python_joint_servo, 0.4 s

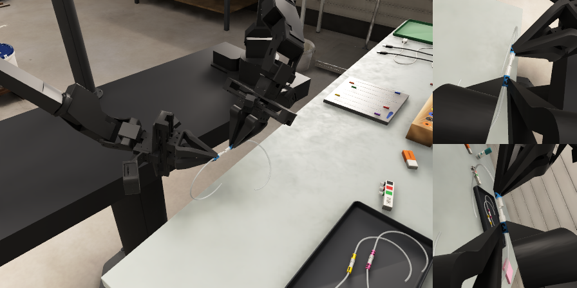R joints 69 26 113 45 -49 70, 360 5 153, 80 58 -13, 19 -4 98, 6. L joints 43 17 93 35 51 120, 367 64 162, -3 -58 -82, -100 -6 8, 6. Camera 729 -308 572, -58 52 -63, 66 75 0
right.servo_j([1.204, 0.446, 1.973, 0.787, -0.864, 1.224])
right.gripper.move(0.006)
left.servo_j([0.745, 0.292, 1.625, 0.606, 0.897, 2.089])
left.gripper.move(0.006)

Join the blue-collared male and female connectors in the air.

right.servo_j([1.201, 0.448, 1.972, 0.767, -0.866, 1.224])
right.gripper.move(0.000)
left.servo_j([0.745, 0.292, 1.625, 0.606, 0.898, 2.097])
left.gripper.move(0.000)
